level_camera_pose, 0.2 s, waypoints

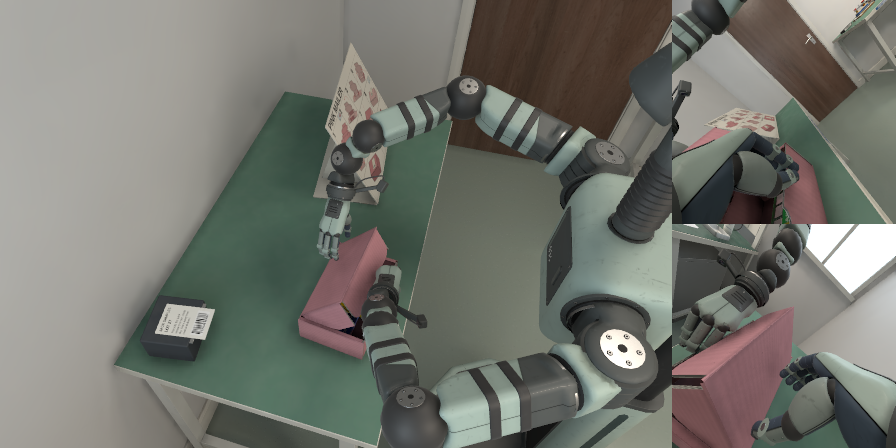R 10 891 701, 11 99 -5, -44 0 -90, 59, tips 12 3 105, 18 75 105, 3 75 105, -11 76 102. L 134 963 631, 14 94 32, -14 34 -93, 0, tips 12 -35 104, 18 -43 106, 3 -41 105, -10 -42 102. Base. Camera 1830, 0 76 65, 100 0 0
R503723425511599495456500410059t500500500i500500500m500500500r500500500 L533741408514594532486534407000t500500500i500500500m500500500r500500500 B500500500

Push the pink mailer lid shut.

R508725422514599494456500410060 L533741408512593535485536408000t500497499i500504499
